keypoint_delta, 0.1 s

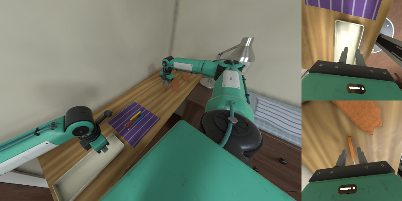R 127 528 712, 0 100 1, 71 0 -70, 35. L -216 471 172, 0 100 -1, 77 -1 -63, 26. Base. Head -43 45. Camera 1393, 0 71 71, 100 0 0

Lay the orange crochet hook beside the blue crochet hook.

R499505498502500497496500504 L500500500 B500500500 E501500
